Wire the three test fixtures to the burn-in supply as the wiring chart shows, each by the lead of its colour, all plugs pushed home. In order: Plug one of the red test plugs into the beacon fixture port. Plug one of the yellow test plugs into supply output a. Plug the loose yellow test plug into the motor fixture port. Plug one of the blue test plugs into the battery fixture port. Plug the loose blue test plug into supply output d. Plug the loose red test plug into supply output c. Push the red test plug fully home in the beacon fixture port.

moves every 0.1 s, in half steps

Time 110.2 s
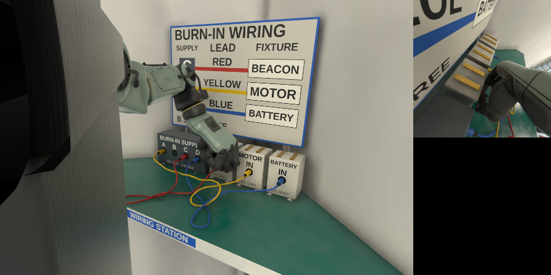C517 R508573415497598520581514443001t521542628i525568631m508554575r486552567e460503335

R489478477t500494500i499507500m500499503r500499502
R481472465t501491501i499510500m500498508r500497507
R472468454t501494501m500498509r500497509
R460460452500490500500t501498501m500499509r500497508
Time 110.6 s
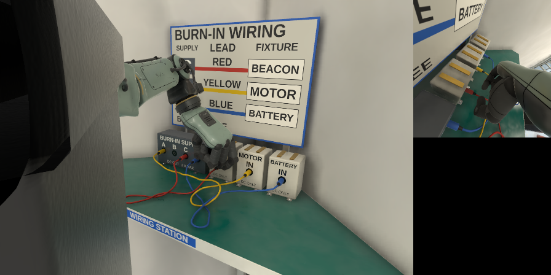C517 R504567408497598520581514443011t522534629i524577630m508552582r486549573e457506327

R446450455502480501500m500500506r500499506
R435436457501472503500m500501504
R428426459501466503500m500501503
R422426462501460503500
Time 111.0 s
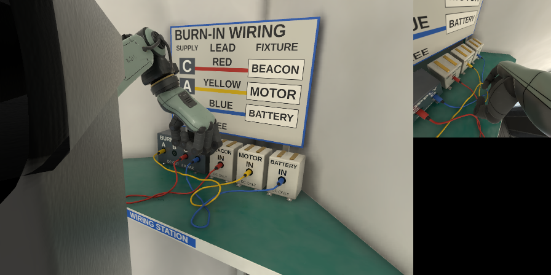C517 R490553398493598521591515460012t522535629i523578630m508553589r486548579e452509311

R421438465501458503500r500500501
R435468473501466503500
R455496482501476504500
R477506492501486504500
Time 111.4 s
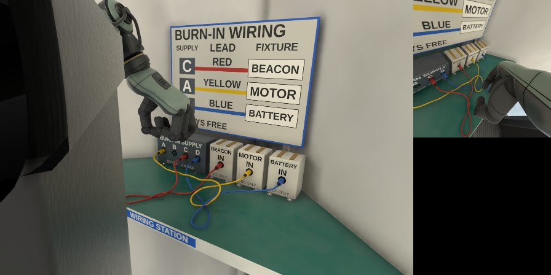C517 R476545392487597519597517485012t522535629i523578630m508553590r486548580e451509299

hold
R500500500
hold
hold
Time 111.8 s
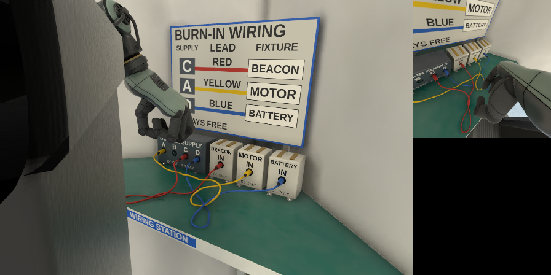C517 R475545391485597519598518487012t522535629i523578630m508553590r486548580e451509298

hold
hold
hold
hold
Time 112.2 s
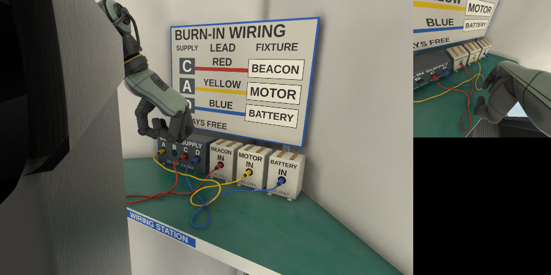C517 R475545391485597519598518487012t522535629i523578630m508553590r486548580e451509298

hold
hold
hold
hold
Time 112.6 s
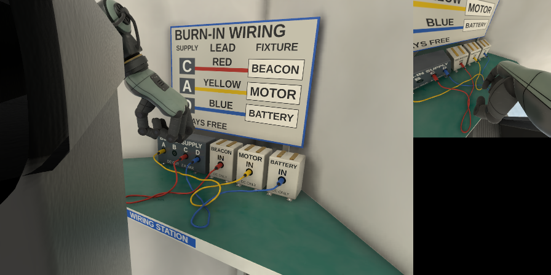C517 R475545391485597519598518487012t522535629i523578630m508553590r486548580e451509298

done
